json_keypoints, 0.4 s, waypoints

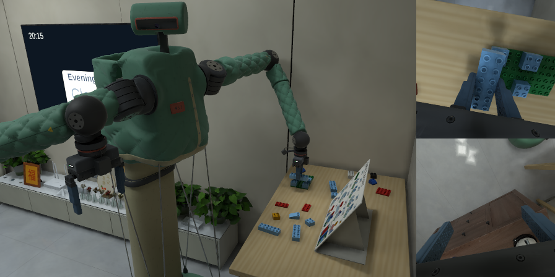R 439 -594 538, 0 0 -100, 0 100 0, 110. L 354 625 78, 0 0 -100, -18 98 0, 30. Base. Camera 1146 -989 970, -62 70 -35, 76 65 -4
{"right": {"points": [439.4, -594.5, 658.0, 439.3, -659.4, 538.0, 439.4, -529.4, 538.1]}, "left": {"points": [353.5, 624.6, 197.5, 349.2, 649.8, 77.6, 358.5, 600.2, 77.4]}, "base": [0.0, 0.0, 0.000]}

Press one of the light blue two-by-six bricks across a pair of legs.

{"right": {"points": [441.1, -593.8, 657.7, 440.9, -658.8, 537.8, 441.1, -528.8, 537.7]}, "left": {"points": [351.5, 643.9, 179.2, 349.4, 654.0, 59.2, 354.1, 634.6, 59.1]}}
